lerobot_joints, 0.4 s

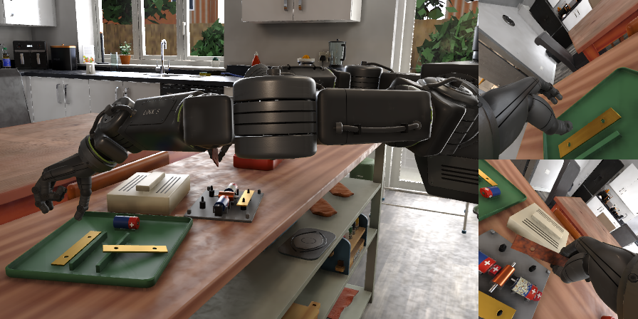R joints 92 -1 -89 73 63 -67 53, 570 153 93, 1 0 -100, 89 45 1, 0, tips 13 41 101, 19 45 104, 3 40 102, -8 36 47, -18 35 43. L joints 114 78 -122 88 54 -48 59, 566 552 74, 17 11 -98, -83 -51 -21, 43, tips 13 -12 105, 19 -67 105, 5 -67 105, -9 -34 56, -18 -32 50. Torso joints 611. Camera -144 932 346, 62 -75 -23, -76 -64 1
{"right_j1.pos": 92.3, "right_j2.pos": -0.9, "right_j3.pos": -89.3, "right_j4.pos": 72.9, "right_j5.pos": 62.9, "right_j6.pos": -66.6, "right_j7.pos": 52.9, "right_grip.pos": 0, "right_thumb_x.pos": 12.8, "right_thumb_y.pos": 41.2, "right_thumb_z.pos": 101.1, "right_index_x.pos": 19.2, "right_index_y.pos": 45.1, "right_index_z.pos": 104.3, "right_middle_x.pos": 3.2, "right_middle_y.pos": 40.3, "right_middle_z.pos": 101.9, "right_ring_x.pos": -8.4, "right_ring_y.pos": 35.8, "right_ring_z.pos": 47.1, "right_little_x.pos": -18.3, "right_little_y.pos": 35.0, "right_little_z.pos": 42.6, "left_j1.pos": 113.6, "left_j2.pos": 78.1, "left_j3.pos": -122.1, "left_j4.pos": 88.4, "left_j5.pos": 53.9, "left_j6.pos": -48.0, "left_j7.pos": 59.1, "left_grip.pos": 53, "left_thumb_x.pos": 12.9, "left_thumb_y.pos": -11.7, "left_thumb_z.pos": 104.6, "left_index_x.pos": 19.5, "left_index_y.pos": -67.0, "left_index_z.pos": 105.5, "left_middle_x.pos": 5.0, "left_middle_y.pos": -67.0, "left_middle_z.pos": 105.0, "left_ring_x.pos": -8.6, "left_ring_y.pos": -33.8, "left_ring_z.pos": 55.6, "left_little_x.pos": -18.2, "left_little_y.pos": -32.3, "left_little_z.pos": 49.9, "t1.pos": 610.7}

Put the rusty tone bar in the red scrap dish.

{"right_j1.pos": 92.7, "right_j2.pos": 13.5, "right_j3.pos": -89.9, "right_j4.pos": 80.8, "right_j5.pos": 64.3, "right_j6.pos": -65.3, "right_j7.pos": 50.9, "right_grip.pos": 0, "right_thumb_x.pos": 16.0, "right_thumb_y.pos": 57.1, "right_thumb_z.pos": 92.3, "right_index_x.pos": 17.6, "right_index_y.pos": 35.4, "right_index_z.pos": 99.9, "right_middle_x.pos": 3.9, "right_middle_y.pos": 35.3, "right_middle_z.pos": 99.2, "right_ring_x.pos": -8.9, "right_ring_y.pos": 35.4, "right_ring_z.pos": 46.8, "right_little_x.pos": -18.0, "right_little_y.pos": 35.0, "right_little_z.pos": 42.6, "left_j1.pos": 113.9, "left_j2.pos": 78.2, "left_j3.pos": -122.0, "left_j4.pos": 88.4, "left_j5.pos": 54.2, "left_j6.pos": -48.2, "left_j7.pos": 58.7, "left_grip.pos": 53, "left_thumb_x.pos": 12.9, "left_thumb_y.pos": -12.0, "left_thumb_z.pos": 104.6, "left_index_x.pos": 19.5, "left_index_y.pos": -67.4, "left_index_z.pos": 105.4, "left_middle_x.pos": 5.0, "left_middle_y.pos": -67.3, "left_middle_z.pos": 105.0, "left_ring_x.pos": -8.7, "left_ring_y.pos": -33.5, "left_ring_z.pos": 54.8, "left_little_x.pos": -17.5, "left_little_y.pos": -32.3, "left_little_z.pos": 49.3, "t1.pos": 608.3}
